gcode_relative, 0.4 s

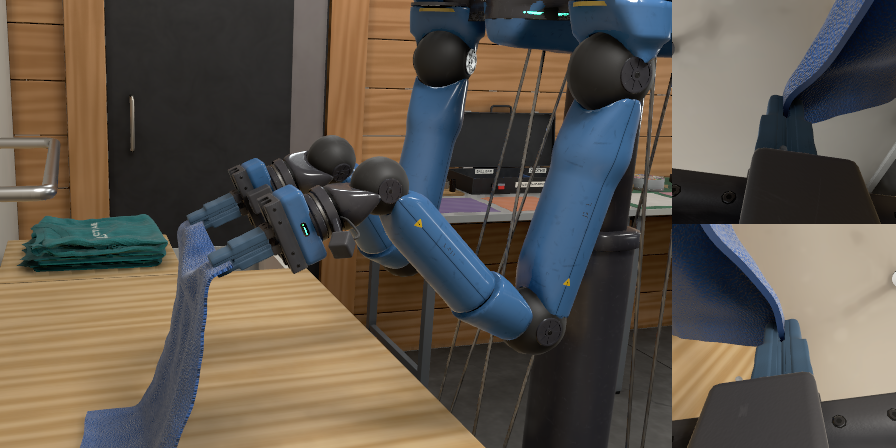R 589 -45 1116, 91 -9 -41, 41 -5 91, 3. L 612 167 1115, 91 -8 -41, -41 4 -91, 3. Base. Camera 857 1046 1384, -40 -89 -23, -91 40 4

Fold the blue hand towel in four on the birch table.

T1 G91 G1 X0.7 Y0.1 Z36.2 A0.0 B0.0 C0.0 S0.0
T2 G91 G1 X0.2 Y-0.1 Z36.0 A0.0 B0.0 C0.0 S0.0
